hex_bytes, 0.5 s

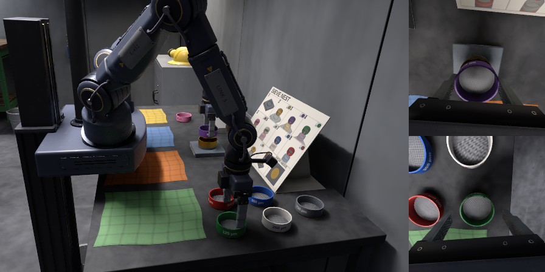R 101 485 700, 0 100 1, 23 1 -97, 102. L 41 459 1218, -1 100 0, 22 0 -98, 78. Base. Camera 552, 2 37 93, 100 -5 0

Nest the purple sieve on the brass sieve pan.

7F781286980080080012980480A8338008008007FA800800800
